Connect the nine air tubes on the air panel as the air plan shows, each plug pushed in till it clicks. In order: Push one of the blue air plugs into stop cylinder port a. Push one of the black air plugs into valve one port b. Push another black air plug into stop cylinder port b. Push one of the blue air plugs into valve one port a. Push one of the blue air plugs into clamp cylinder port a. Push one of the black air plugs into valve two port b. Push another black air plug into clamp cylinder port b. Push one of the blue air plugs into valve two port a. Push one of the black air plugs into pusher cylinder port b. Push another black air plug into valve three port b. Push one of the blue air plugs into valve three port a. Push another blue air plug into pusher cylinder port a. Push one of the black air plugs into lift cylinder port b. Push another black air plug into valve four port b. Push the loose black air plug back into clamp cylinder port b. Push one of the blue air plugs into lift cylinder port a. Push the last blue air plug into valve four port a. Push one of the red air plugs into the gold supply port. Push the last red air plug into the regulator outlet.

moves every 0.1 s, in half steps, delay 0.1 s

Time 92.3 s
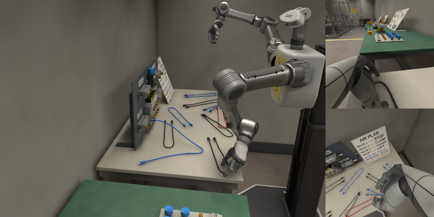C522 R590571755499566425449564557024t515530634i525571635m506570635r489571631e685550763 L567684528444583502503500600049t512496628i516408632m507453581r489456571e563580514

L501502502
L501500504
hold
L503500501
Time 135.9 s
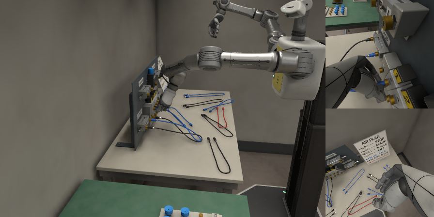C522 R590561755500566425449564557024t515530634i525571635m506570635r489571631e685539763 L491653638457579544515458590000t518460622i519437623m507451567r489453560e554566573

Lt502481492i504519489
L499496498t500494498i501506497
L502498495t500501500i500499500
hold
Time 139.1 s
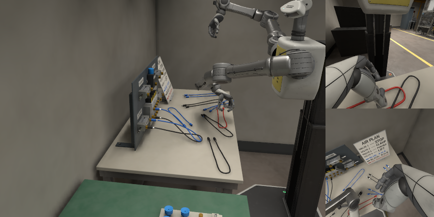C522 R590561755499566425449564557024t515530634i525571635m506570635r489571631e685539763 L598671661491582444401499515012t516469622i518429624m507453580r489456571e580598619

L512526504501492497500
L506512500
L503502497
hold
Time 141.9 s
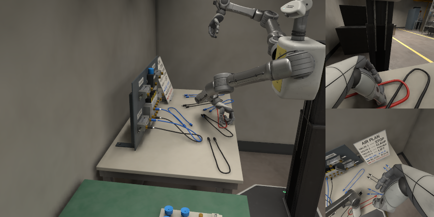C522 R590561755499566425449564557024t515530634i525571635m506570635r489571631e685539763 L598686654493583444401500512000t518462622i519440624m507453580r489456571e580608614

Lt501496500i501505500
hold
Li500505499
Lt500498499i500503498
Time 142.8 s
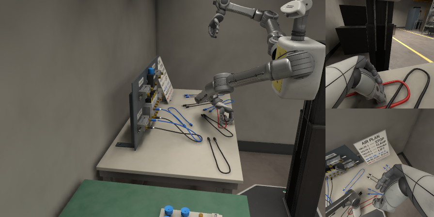C522 R590561755500566425449564557024t515530634i525571635m506570635r489571631e685539763 L598686654493583444401500512000t518461622i520443624m507453576r489456568e580608614

Lt501490497m500500497r500500497
Lt501490497m500500497r500500497
Lt501490497m500500497r500499497
L502502495t502485495i503514492m500500497r500499497
L502500495t502481492i504518489m500500497r500499497
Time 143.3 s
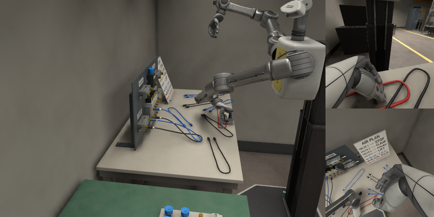C522 R590561755499566425449564557024t515530634i525571635m506570635r489571631e685539763 L598686654493583444401500512000t518461622i520443624m507453572r489456564e580608614

L502494495t502481492m500499497r500499498
L500486494t502481492r500499498
L499476492t502483493i504516490m500499498r500499499
L499468487t501489496i502511494r500499499
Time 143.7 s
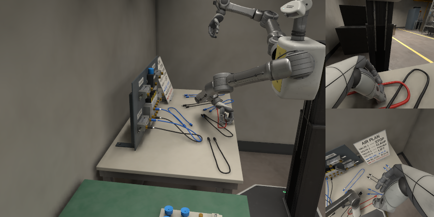C522 R590561755499566425449564557024t515530634i525571635m506570635r489571631e685539763 L598685653493583444401500512000t518460622i520443623m507452569r489454561e578607612

L497464480t501491497i502508496m500499499
L496464472t501490497i502509495
L492468458t501490497
L491476443t501488496i502512494
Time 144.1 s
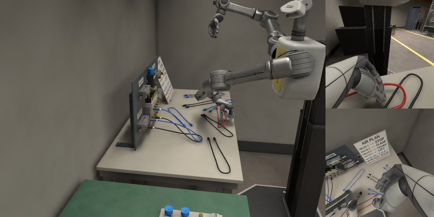C522 R590561755499566425449564557024t515530634i525571635m506570635r489571631e685539763 L597678649493583445401500512000t518460622i520443624m507451567r489454560e571601606

L491484433t501486494i502514492
L492488428t501484494i502516491
L490492424t502482492i501517489
L489494423t502480491i502518488
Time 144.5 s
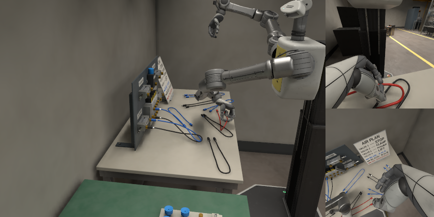C522 R590561755499566425449564557024t515530634i525571635m506570635r489571631e685539763 L595675635493583445401499513000t518460622i521444624m507451567r489454560e563598593

L489494423t502480491
L489496423t502480491
L489498423t502480492
L491500422t502482493i503515491
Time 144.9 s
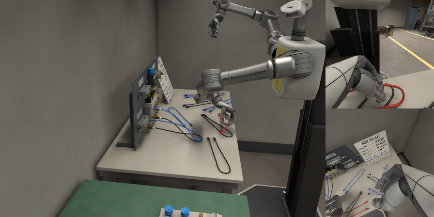C522 R590561755499566425449564557024t515530634i525571635m506570635r489571631e685539763 L592674619493583445401499512000t518460622i520445623m507451567r489454560e558595578

L491502422t502481492i503517489
L492502424t502480492i504517489
L490502424t502480492
L489502423t502482493i503516490
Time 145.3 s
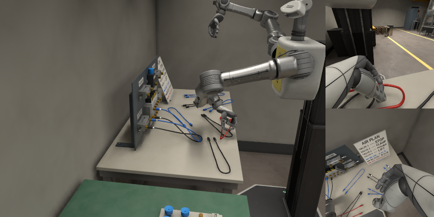C522 R590561755499566425449564557024t515530634i525571635m506570635r489571631e685539763 L590674603493583445401500512000t518460622i520445623m507451567r489454560e555593565

L490502424t502484494i503514492
L492502424t501486495i502512493
L492502424t501488495i502510494
L491502422t501490496i501508495
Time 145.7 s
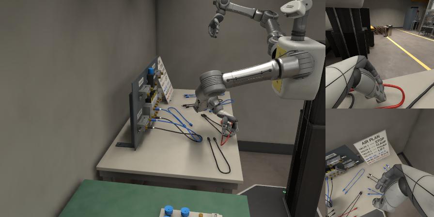C522 R590561755499566425449564557024t515530634i525571635m506570635r489571631e685539763 L588675588493583445401500512000t518460623i522445624m507451567r489454560e555590551

L489502423t501490496
L490502424t501489497
L490502424t501489497i501508496
L491504426t501489497
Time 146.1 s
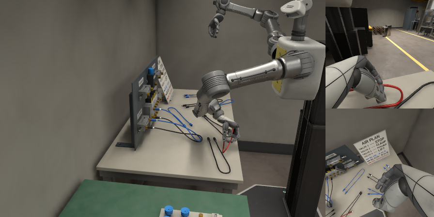C522 R590561755499566425449564557024t515530634i525571635m506570635r489571631e685539763 L585676572493583445401500512000t518461622i520445623m507451567r489454560e556587537

L492508435t501489496
L495514442t501489496
L497520452t501489496
L498522460t501489496
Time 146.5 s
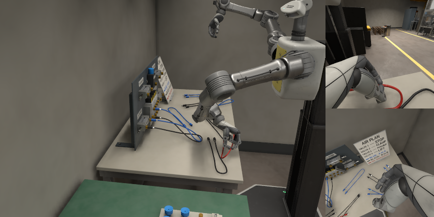C522 R590561755499566425449564557024t515530634i525571635m506570635r489571631e685539763 L584678559493583445401500512000t518461623i520445624m507451567r489454560e559586528

L497520469t501489496
L498514477t501489496
L501508485t501489496
Lt501489496
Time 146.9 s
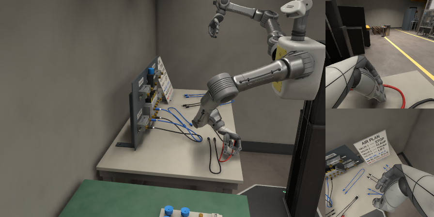C522 R590561755499566425449564557024t515530634i525571635m506570635r489571631e685539763 L583682553493583444401500512000t518461623i520445624m507451567r489454560e560587525

Lt501489496
Lt501489496
Lt501489496
L501500497t501489496
Lt501489496
L501502497t501489496
Lt501489496
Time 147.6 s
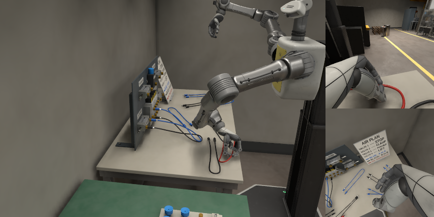C522 R590561755500566425449564557024t515530634i525571635m506570635r489571631e685539763 L583682553493583444401500512000t518461623i520445624m507451567r489454560e560587525

Lt501489496
Lt501489496
Lt501489496
Lt501489496
L501496497t501489496
L501492497t501489496
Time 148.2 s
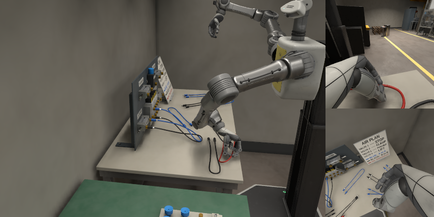C522 R590561755500566425449564557024t515530634i525571635m506570635r489571631e685539763 L583682553493583444401500512000t518461623i520445624m507451567r489454560e560587525

L500484500t501489496
L498476501t501489496
L496462506t501489496
L495448510t501489496
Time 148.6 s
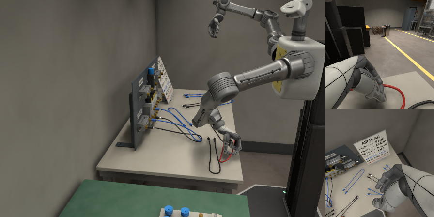C522 R590561755500566425449564557024t515530634i525571635m506570635r489571631e685539763 L582679553493583444401500512000t518461623i520445624m507451567r489454560e560584525

L493438516t501489496
L494436517t501488496i502509495
L496434523t501486495i502511494
L497432527t502484494i503512492
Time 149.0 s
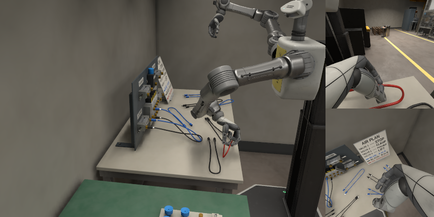C522 R590561755500566425449564557024t515530634i525571635m506570635r489571631e685539763 L581664558493583445401500512000t518461623i521445624m507451567r489454560e559575525

L499430530t502482493i502515491
L500430532t502481491i501516489
L498428535t503478491i504517488e492456524
L501430536t503478491
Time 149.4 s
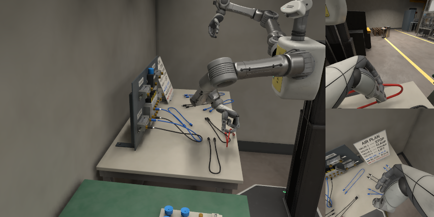C522 R590561755500566425449564557024t515530634i525571635m506570635r489571631e685539763 L580651564493583445401500512000t518460623i520446623m507451567r489454560e557567528

L501432536t502480492i503515490
L502438538t502479491i503517489
L503440542t503478491i504517488
L504444544t503478490
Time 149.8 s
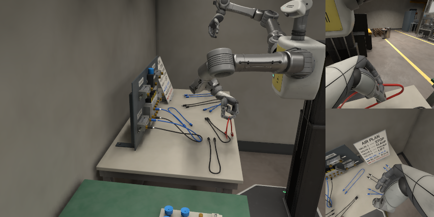C522 R590561755500566425449564557024t515530634i525571635m506570635r489571631e685539763 L580637573493583445401500512000t518460623i520446624m507451567r489454560e556559533

L504446544t503478490i504518487
L505448545t503478490
L505448545t503478490
L504448544t502479491i503516489
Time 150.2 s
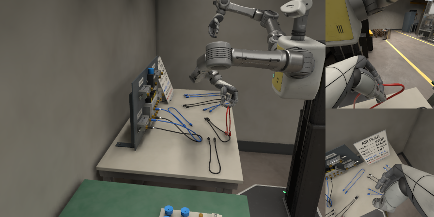C522 R590561755500566425449564557024t515530634i525571635m506570635r489571631e685539763 L581626583493583444401500512000t518460623i520446624m507451567r489454560e555554541

L502450540t502481492i503514490
L504456537t502487495i502510494
L504460533t501488496i501509495
L505464530t501488496
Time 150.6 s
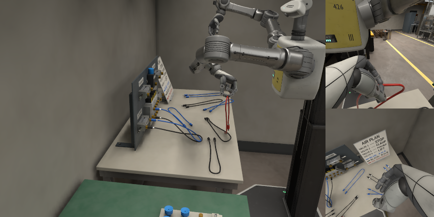C522 R590561755500566425449564557024t515530634i525571635m506570635r489571631e685539763 L581616592493583444401500512000t518461623i520446624m507451567r489454560e555549547

L504466528t502488496
L504466528t501488496
L504466526t501488496
L506466526t501488496
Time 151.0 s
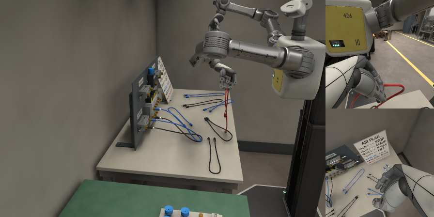C522 R590561755500566425449564557024t515530634i525571635m506570635r489571631e685539763 L582609598493583444401500512000t518460623i520446624m507451567r489454560e555546553

L506470526t501488495
L505472524t501488495
L504478516t501488495
L504484509t502488496
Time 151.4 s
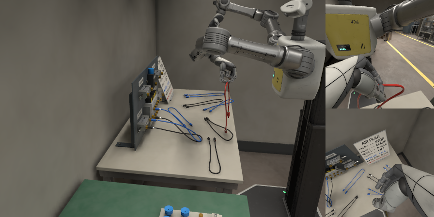C522 R590561755500566425449564557024t515530634i525571635m506570635r489571631e685539763 L582603604493583444401500512000t518460623i520446624m507451567r489454560e556543557

Lt502488496
Lt502488496
L501500497t502488496
Lt502488495
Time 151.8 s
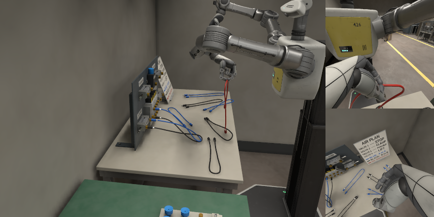C522 R590561755500566425449564557024t515530634i525571635m506570635r489571631e685539763 L583601605493583444401500512000t518460623i520446624m507451567r489454560e556543558

Lt502488495
Lt502488495
Lt502488496
Lt502488496
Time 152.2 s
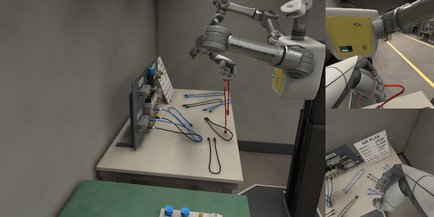C522 R590561755500566425449564557024t515530634i525571635m506570635r489571631e685539763 L582602605493583444401500512000t518460623i520446624m507451567r489454560e556543558

Lt502488496
Lt502488495
Lt502488495i502509494
Lt502488495
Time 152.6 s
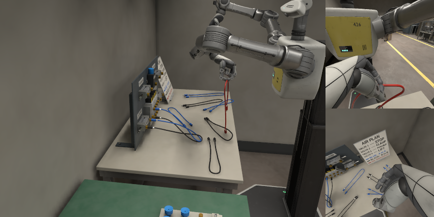C522 R590561755500566425449564557024t515530634i525571635m506570635r489571631e685539763 L582602605493583444401500512000t518460623i520446624m507451567r489454560e556543558

Lt501488495
Lt501488496
Lt502488496
Lt502488496
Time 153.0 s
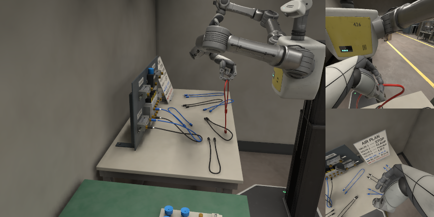C522 R590561755500566425449564557024t515530634i525571635m506570635r489571631e685539763 L582602605493583444401500512000t518460623i522446624m507451567r489454560e556543558

Lt501488495
Lt501489495
Lt501489495
Lt501489495
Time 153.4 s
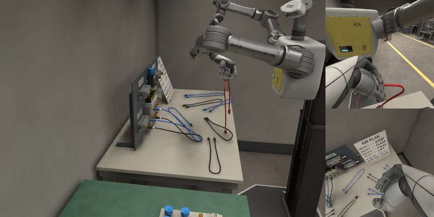C522 R590561755499566425449564557024t515530634i525571635m506570635r489571631e685539763 L582602605493583444401500512000t518460623i522445624m507451567r489454560e556543558

Lt501489496
Lt501489496
Lt501489496
Lt501489495
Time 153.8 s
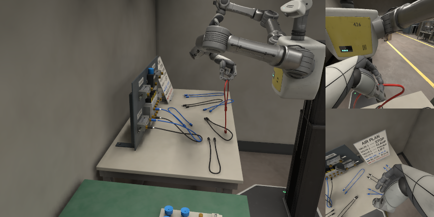C522 R590561755500566425449564557024t515530634i525571635m506570635r489571631e685539763 L582602605493583444401500512000t518459623i522445624m507451567r489454560e556543558

Lt501489495
Lt501489495
Lt501489496
Lt501489496
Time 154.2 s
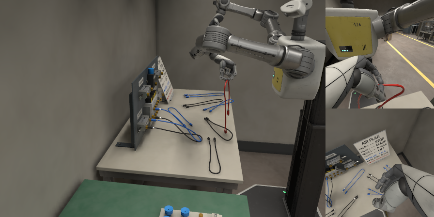C522 R590561755500566425449564557024t515530634i525571635m506570635r489571631e685539763 L582602605493583444401500512000t518460623i522445624m507451567r489454560e556543558

Lt501489496
Lt501489495
Lt501489495
Lt501489495
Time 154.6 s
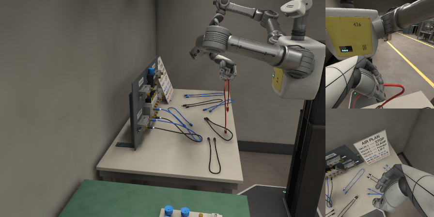C522 R590561755500566425449564557024t515530634i525571635m506570635r489571631e685539763 L582602605493583444401500512000t518460623i522445624m507451567r489454560e556543558

Lt501489496
Lt501489496
Lt501489496
Lt501489495
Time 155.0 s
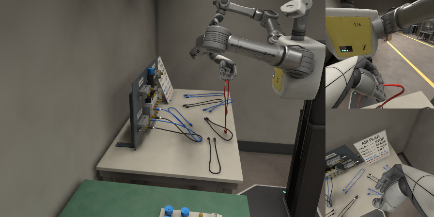C522 R590561755500566425449564557024t515530634i525571635m506570635r489571631e685539763 L582602605493583444401500512000t518459623i522445624m507451567r489454560e556543558

Lt501489495
Lt501489495
Lt501489496
Lt501489496
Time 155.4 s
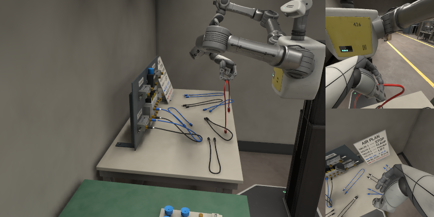C522 R590561755500566425449564557024t515530634i525571635m506570635r489571631e685539763 L582602605493583444401500512000t518460623i522445624m507451567r489454560e556543558

Lt501489496
L503496497t501489495
L501492497t501489495
L502484499t501489495
